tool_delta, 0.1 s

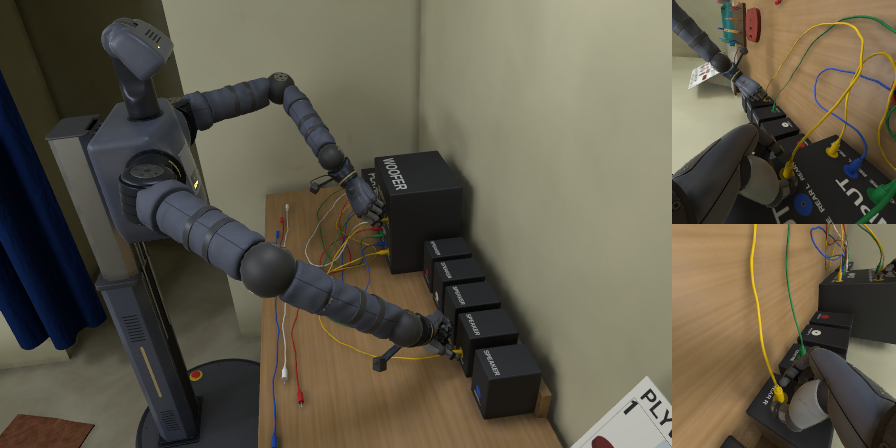R 202 866 813, 73 68 -5, -12 20 97, 12, tips 14 28 124, 15 66 125, 6 43 69, -10 41 61, -22 40 55. L 73 739 1199, 68 71 18, -5 -20 98, 11, tips 16 -29 124, 15 -65 125, 7 -45 68, -10 -42 60, -22 -40 55. Base. Camera 915, -4 53 85, 100 7 0

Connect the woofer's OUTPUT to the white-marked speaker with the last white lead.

R499499498500500500499t501501500i500500500m500500502r500498502l501500504 L499500498500500500499t500500500i500501500m500502504r500501505l501501504
